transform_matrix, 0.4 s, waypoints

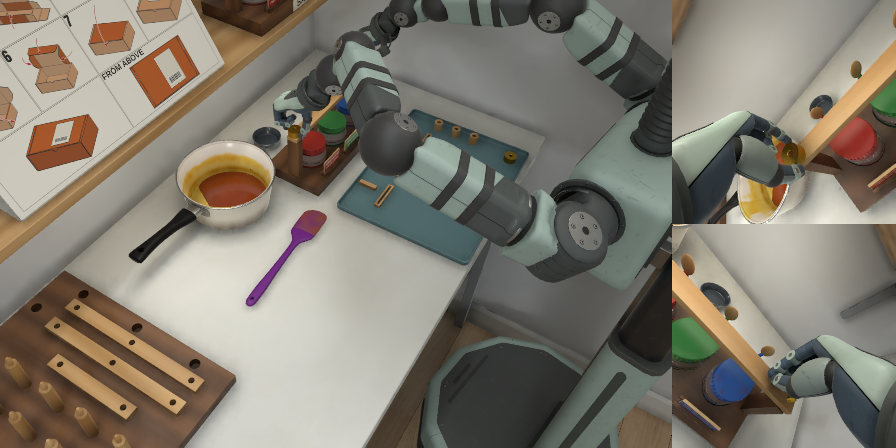R 683 -37 146, 1 -1 -100, 98 18 1, 0, tips 13 37 103, 20 41 105, 5 40 104, -8 36 47. L 638 208 148, 0 1 -100, -98 -19 0, 17, tips 10 -19 105, 15 -60 106, 5 -36 62, -8 -34 55. Base. Camera -48 888 971, 42 -50 -76, -74 -67 3
right matrix: -0.185 0.983 0.009 0.683 0.983 0.185 -0.008 -0.037 -0.010 0.008 -1.000 0.146; gripper: 0.000; thumb: 0.013 0.037 0.103; index: 0.020 0.041 0.105; middle: 0.005 0.040 0.104; ring: -0.008 0.036 0.047
left matrix: 0.191 -0.982 -0.003 0.638 -0.982 -0.191 0.011 0.208 -0.011 0.001 -1.000 0.148; gripper: 0.017; thumb: 0.010 -0.019 0.105; index: 0.015 -0.060 0.106; middle: 0.005 -0.036 0.062; ring: -0.008 -0.034 0.055
base: 0.000 0.000 0.000

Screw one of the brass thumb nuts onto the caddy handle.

right matrix: -0.188 0.982 0.000 0.681 0.982 0.188 -0.006 -0.037 -0.006 -0.001 -1.000 0.140; thumb: 0.014 0.049 0.099; index: 0.018 0.035 0.103; middle: 0.005 0.036 0.102
left matrix: 0.191 -0.982 0.000 0.639 -0.982 -0.191 0.005 0.207 -0.005 -0.001 -1.000 0.147; gripper: 0.010; thumb: 0.012 -0.023 0.104; index: 0.013 -0.056 0.106; middle: 0.005 -0.036 0.063
base: 0.000 0.001 0.001
